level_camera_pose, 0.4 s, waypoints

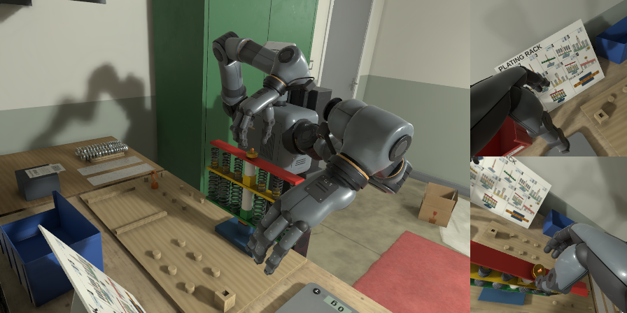R 65 260 766, 0 100 -1, -88 -1 -47, 46, tips 17 16 124, 26 78 125, 6 78 125, -13 41 67. L 100 313 425, -16 97 21, 80 0 60, 96, tips 17 13 122, 29 -106 123, 6 -107 125, -18 -107 121. Camera 1486, 2 38 93, 100 -6 0
R516565441500600499412499453046t500500500i500500500m500500500r500500500 L525578356484597521580500560096t500500500i500500500m500500500r500500500

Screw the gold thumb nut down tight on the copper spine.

R516565442501600499471499404046t501499500
